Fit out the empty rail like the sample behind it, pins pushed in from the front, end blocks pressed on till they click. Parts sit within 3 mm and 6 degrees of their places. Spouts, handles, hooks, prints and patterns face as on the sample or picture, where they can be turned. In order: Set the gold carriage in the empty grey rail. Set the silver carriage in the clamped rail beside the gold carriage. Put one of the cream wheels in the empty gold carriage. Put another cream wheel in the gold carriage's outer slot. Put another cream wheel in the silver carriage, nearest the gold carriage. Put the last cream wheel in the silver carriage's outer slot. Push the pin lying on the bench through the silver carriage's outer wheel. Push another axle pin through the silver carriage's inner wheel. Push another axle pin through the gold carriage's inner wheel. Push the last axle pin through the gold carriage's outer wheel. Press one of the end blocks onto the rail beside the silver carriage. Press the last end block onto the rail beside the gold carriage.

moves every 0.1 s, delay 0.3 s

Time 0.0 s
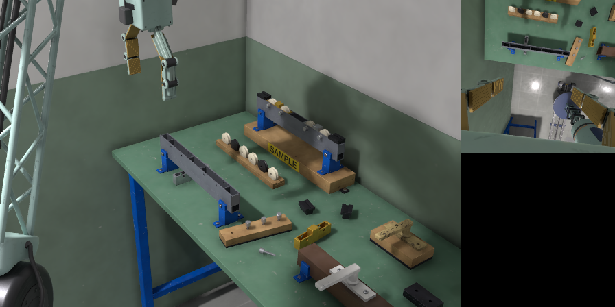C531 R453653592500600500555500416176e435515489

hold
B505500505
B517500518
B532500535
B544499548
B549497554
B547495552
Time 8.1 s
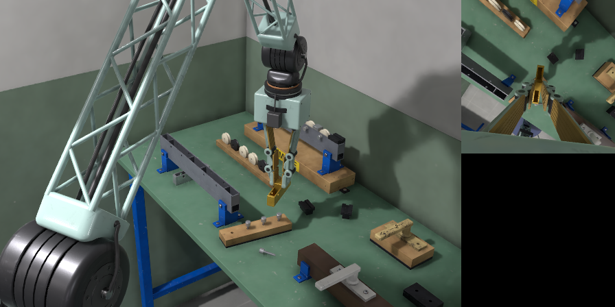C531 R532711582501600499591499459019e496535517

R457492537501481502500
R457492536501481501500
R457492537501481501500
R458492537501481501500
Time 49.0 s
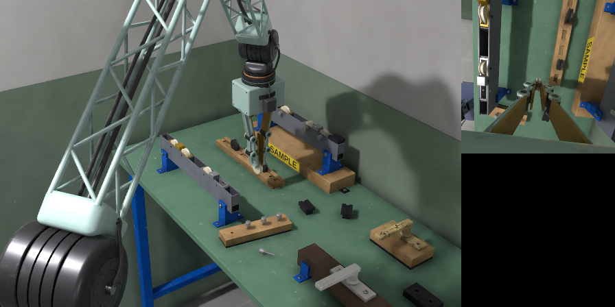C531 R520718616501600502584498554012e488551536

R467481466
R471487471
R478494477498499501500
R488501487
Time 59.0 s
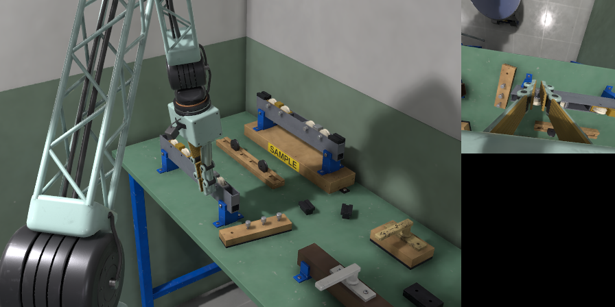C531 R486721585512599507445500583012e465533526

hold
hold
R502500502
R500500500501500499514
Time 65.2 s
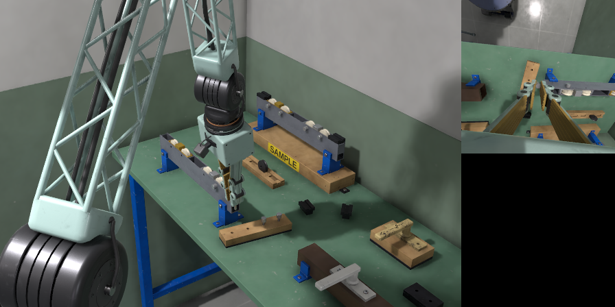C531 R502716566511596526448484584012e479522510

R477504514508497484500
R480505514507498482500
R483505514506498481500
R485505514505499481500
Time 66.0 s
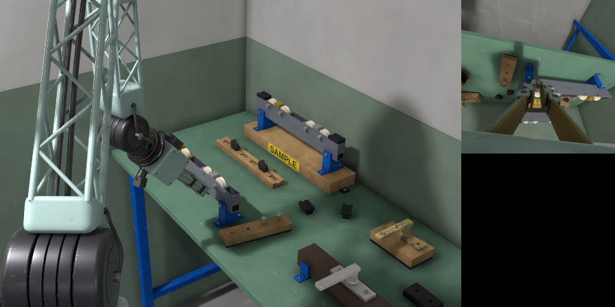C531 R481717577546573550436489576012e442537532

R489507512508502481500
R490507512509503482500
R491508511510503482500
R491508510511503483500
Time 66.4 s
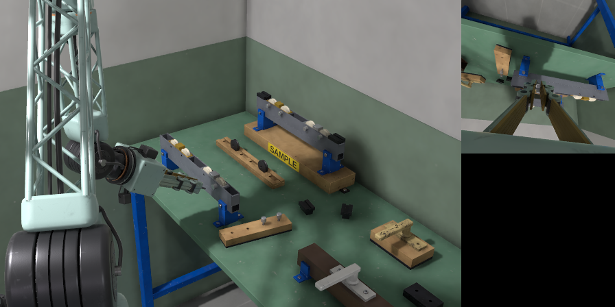C531 R476719582564554555434500576012e420556546

R491509510512504484500
R492509510513504485500
R492509513514504486500
R494508514514504489500
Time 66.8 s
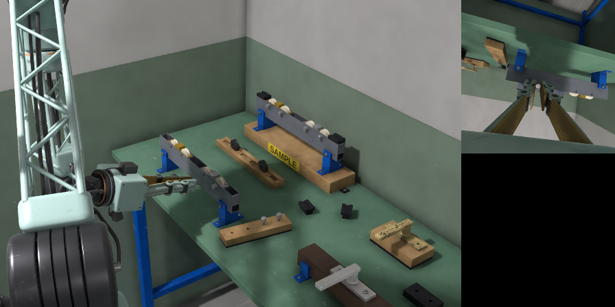C531 R472721586576530557439506579012e402580556

R498506512509502494500
R503503508504500498500
R505501505501498500500
R504501504
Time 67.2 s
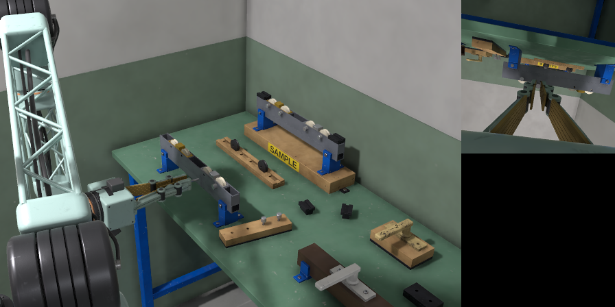C531 R468724591584503554446502584012e392604563

R503501502
hold
hold
hold
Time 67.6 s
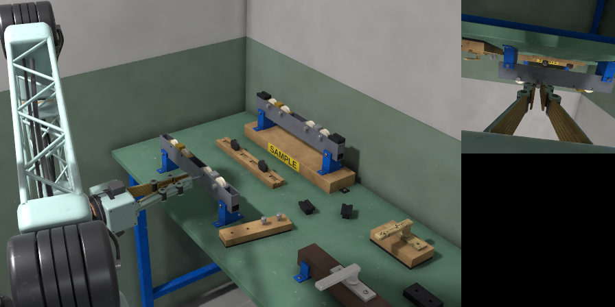C531 R470725594584499555445500584012e393608565

R504500502
R507499504500499500500
R510499506500498500500
R511500507
R512500507500499499500
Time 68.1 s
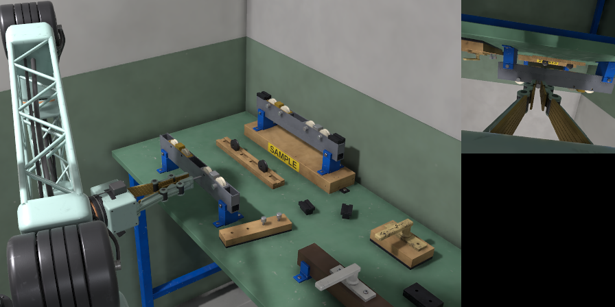C531 R470725594584499555445500584012e394608565

R512500507
R512500508
R512500508
R510500507
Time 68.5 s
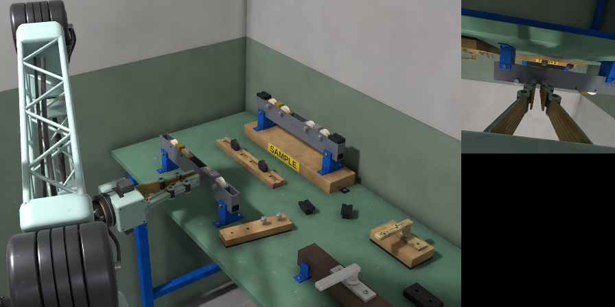C531 R474725597583499556444500583012e400609567

R510500506
R508500505
hold
hold
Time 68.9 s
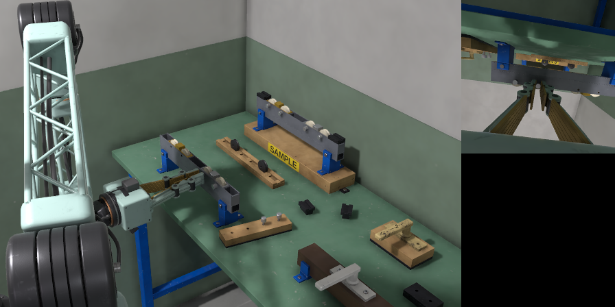C531 R477725599583499556444500583012e404609568

R502500501
R500500500500500501514
hold
hold
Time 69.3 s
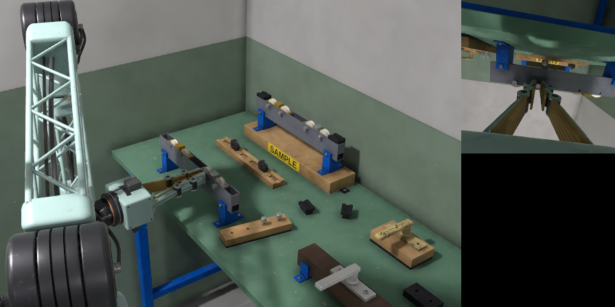C531 R478725599583499556444500583012e405609568

hold
hold
hold
hold
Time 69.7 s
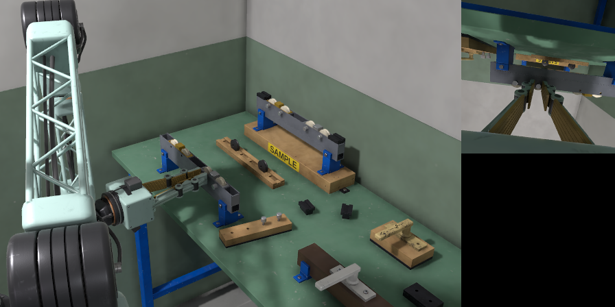C531 R479725599583500556444500583026e405608568

hold
R493500495500500500503
R487500490499499500500
R488497484494497503500
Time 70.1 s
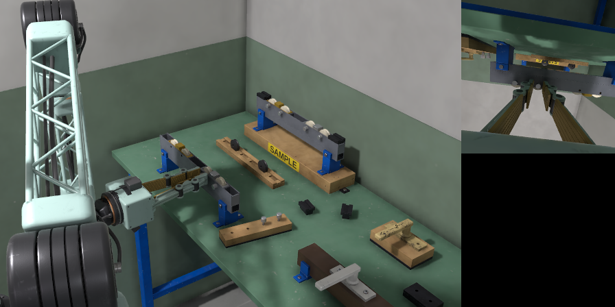C531 R478725599583500556444500583026e405608568

R496494480488496507500
R505491479486497511500
R512490483486498514500
R518489486488499516500
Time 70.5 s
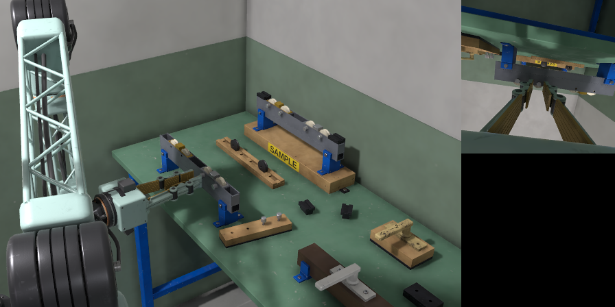C531 R474724594581505559441503581029e400606566

R520487487490500517500
R521488488491501518500
R522487489492501519500
R523488490493501520500
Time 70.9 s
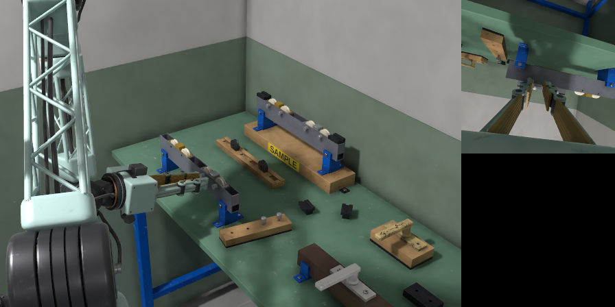C531 R480720587574531559437505577029e410581559

R524489490494501521500
R524491490495501521500
R525492490495501521500
R525495490495501521500
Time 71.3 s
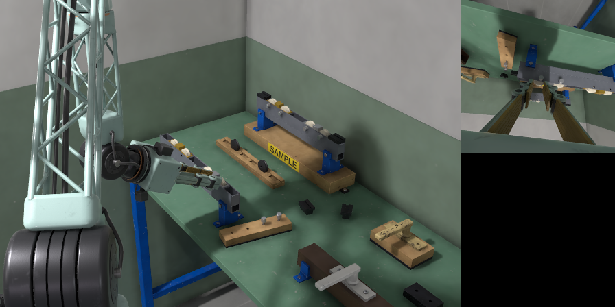C531 R489715582564555554437496578029e431554546

R526496489495501521500
R526499489495501520500
R526501490494501520500
R526504491491501519500
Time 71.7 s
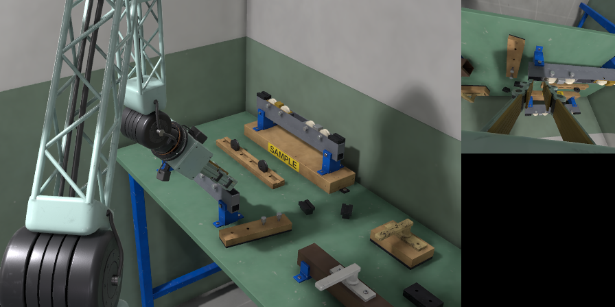C531 R499712578547574549442484580029e455534529

R527506491489501518500
R526509492487500516500
R526510492485498513500
R522512494484497511500
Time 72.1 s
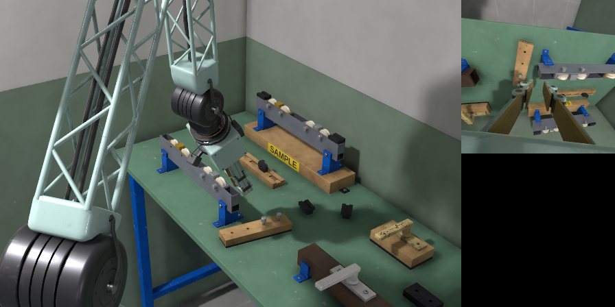C531 R510713574526588539449478583029e475525514

R518514496484497511500
R514518497484496508500
R511519498484495505500
R505517499489496502500
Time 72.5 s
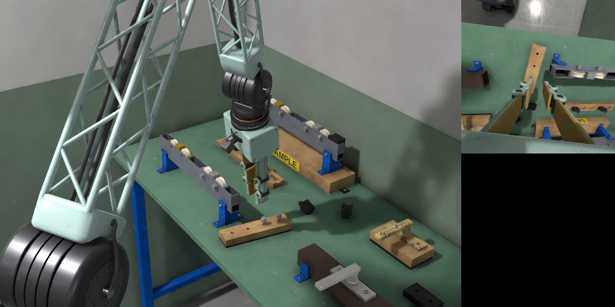C531 R520718571507598519450487586029e490527510

R502513500
R500508499
R499506500
hold
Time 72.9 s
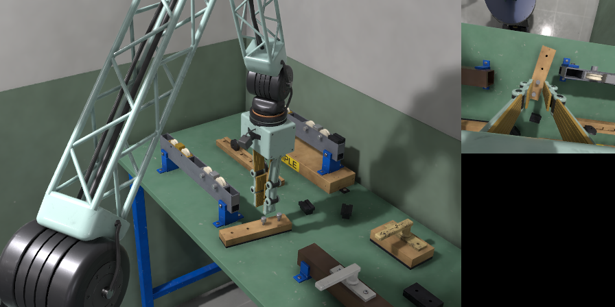C531 R524725570499600500445500584029e497537518

hold
hold
hold
R500508501
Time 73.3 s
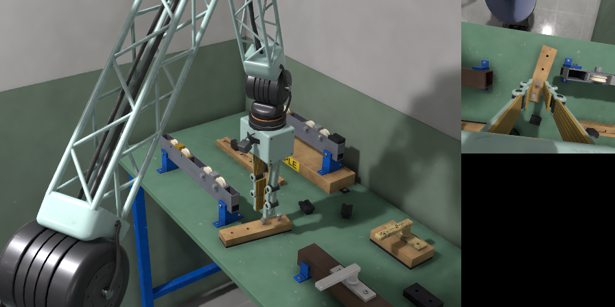C531 R524727570500600500445500584029e498539520

R500516501
R500518501
R499513500
R500506500
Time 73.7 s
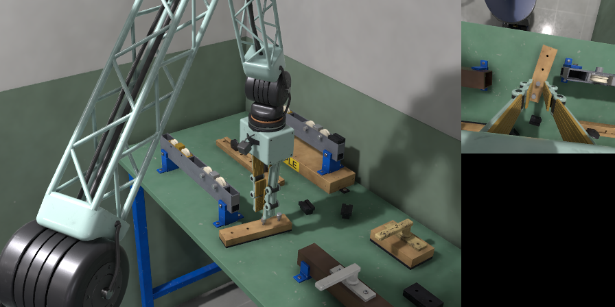C531 R524729570500600500446500584029e498539521

R500503500
hold
hold
R500500500500500500471
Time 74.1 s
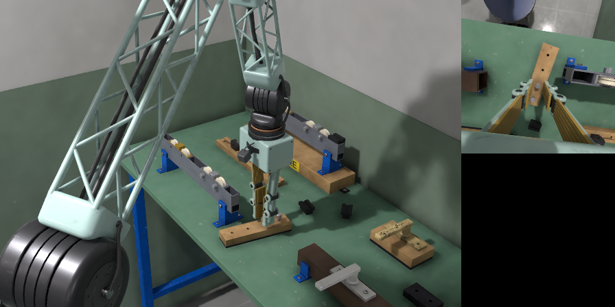C531 R524734570500600500445500584029e499543524

hold
hold
hold
hold
hold
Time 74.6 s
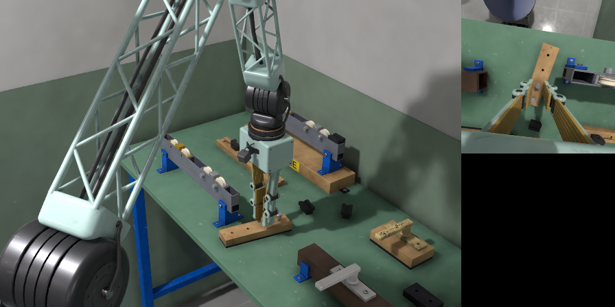C531 R524734570500600500446500584023e499543524

hold
hold
R500499500
R500493500
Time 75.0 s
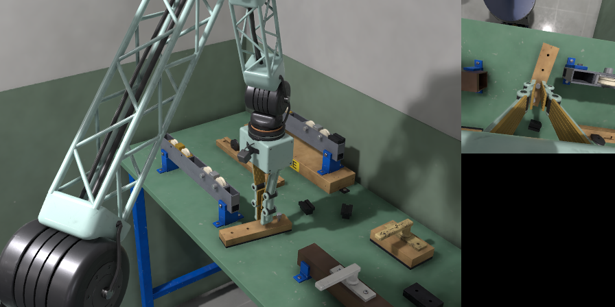C531 R524734570500600500446500584012e499543524

R500486500
R499477500
R497471501499500498500
R488463505495499494500
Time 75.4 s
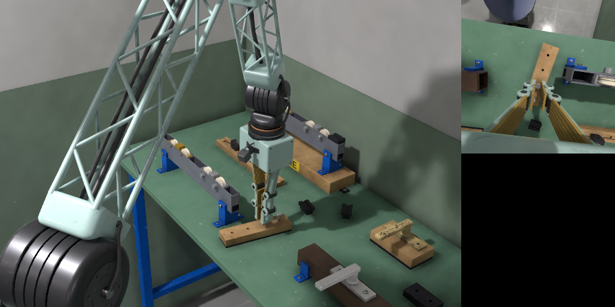C531 R524733570500600500446500584012e499543523

R480459510491498490500
R472463515489496486500
R467472518489494484500
R464481519490493483500
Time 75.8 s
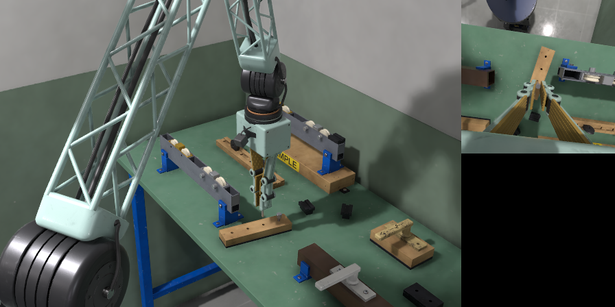C531 R522721571503600499445502584012e492534518

R463488518491492482500
R465494517493492482500
R466497517494491482500
R467499517495491483500
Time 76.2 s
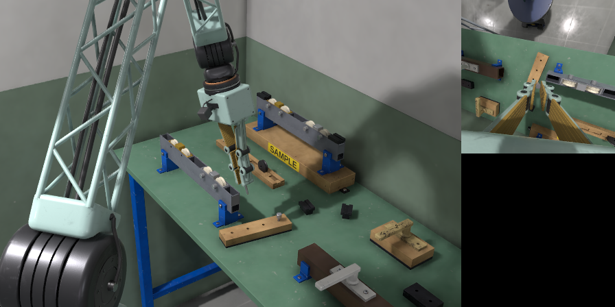C531 R508708577524596486442526577012e470531523

R468501517496491483500
R471504516498490482500
R472505516499490482500
R473506515499490483500
